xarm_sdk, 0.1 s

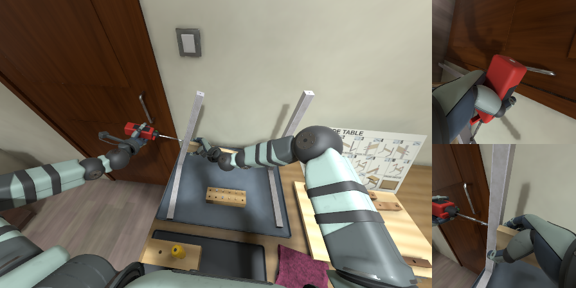R 549 163 197, 4 88 -47, 99 3 15, 49, tips 13 8 105, 18 71 106, 4 71 105, -10 71 103. L 589 364 277, 91 -29 30, -40 -35 85, 9, tips 17 -26 101, 18 -51 104, 4 -45 101, -11 -53 101. Base. Head 6 48. Camera 134 10 699, 67 6 -74, 10 -100 0
right.set_servo_cartesian([548.8, 162.9, 197.0, 162.2, -60.8, 107.4])
right.set_gripper_position(522)
right.move_thumb(12.7, 8.5, 104.6)
right.move_index(18.0, 70.5, 105.6)
right.move_middle(3.6, 70.6, 105.5)
right.move_ring(-10.4, 71.2, 102.7)
left.set_servo_cartesian([588.9, 364.3, 277.4, 70.4, -25.6, 81.0])
left.set_gripper_position(92)
left.move_thumb(17.2, -26.4, 100.6)
left.move_index(18.0, -50.6, 103.6)
left.move_middle(3.8, -44.9, 100.7)
left.move_ring(-10.6, -52.5, 100.6)
base.move(0.0, 0.0, 0.0)
head.move(5.5, 47.8)

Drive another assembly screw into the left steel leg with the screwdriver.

right.set_servo_cartesian([548.3, 163.1, 197.1, 162.3, -60.8, 107.4])
right.set_gripper_position(518)
right.move_thumb(12.5, 7.5, 104.7)
right.move_index(18.0, 70.5, 105.7)
right.move_middle(3.6, 69.6, 104.5)
right.move_ring(-10.4, 70.1, 102.7)
left.set_servo_cartesian([588.6, 362.8, 277.2, 70.6, -25.6, 80.9])
left.set_gripper_position(0)
left.move_thumb(21.2, -61.4, 82.6)
left.move_index(15.3, -17.7, 86.7)
left.move_middle(3.9, -42.5, 99.6)
left.move_ring(-10.2, -47.0, 99.0)
